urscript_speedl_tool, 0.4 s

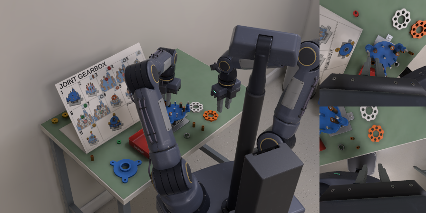R 252 1150 1311, 0 100 0, 83 0 56, 30. L 23 1176 1374, 0 100 0, 92 0 -39, 11. Base. Camera 1282, 0 66 75, 100 0 0

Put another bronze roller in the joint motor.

speedl(in_tool([0.000, 0.000, 0.000, 0.00, 0.00, 0.00]), a=5) # right
rq_move(186) # right
speedl(in_tool([0.000, 0.000, 0.035, 0.00, 0.00, 0.00]), a=5) # left
rq_move(255) # left
set_base([0.000, 0.000, 0.000])
